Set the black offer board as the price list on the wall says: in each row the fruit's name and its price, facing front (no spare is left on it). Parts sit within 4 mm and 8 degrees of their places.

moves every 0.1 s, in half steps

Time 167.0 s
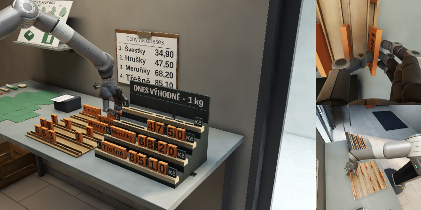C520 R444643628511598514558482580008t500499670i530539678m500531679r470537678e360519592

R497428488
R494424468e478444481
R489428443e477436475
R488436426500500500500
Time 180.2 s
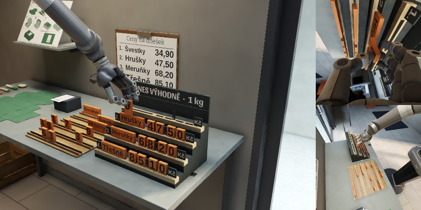C520 R469605554547588498548477584007t500502669i530539678m500533679r470537678e360479554

R596480469
R595480467503498497500
R596482469
R596482469
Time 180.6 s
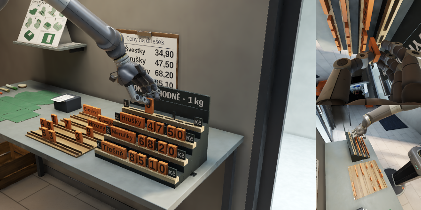C520 R490601547547588499548475584007t500502669i530539678m500533679r470537678e373485548

R597482471503500497500
R596482469
R595482467e558554478
R596488469503498497500e558562478
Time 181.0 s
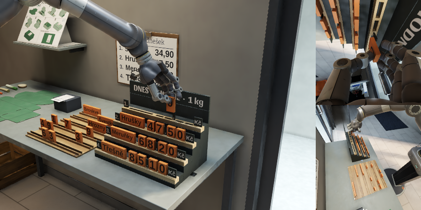C520 R509597541548588500548474584007t500502669i530539678m500533679r470537678e386496543

R591498473e558568473
R573516477
R553530482
R530536493
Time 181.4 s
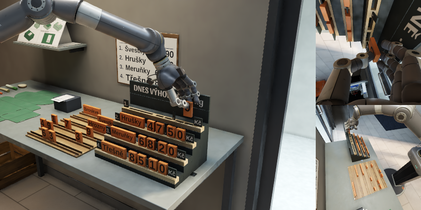C520 R526600535548587501547473584007t500502669i530539678m500533679r470537678e398511537

R509536500
R500522500
hold
hold
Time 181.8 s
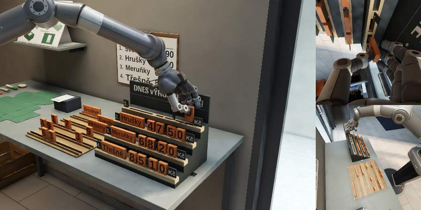C520 R527605535549587501546472584007t500502669i530539678m500533679r470537678e399514537

hold
R500504500499502503500
R499510498497504503500
R499514498
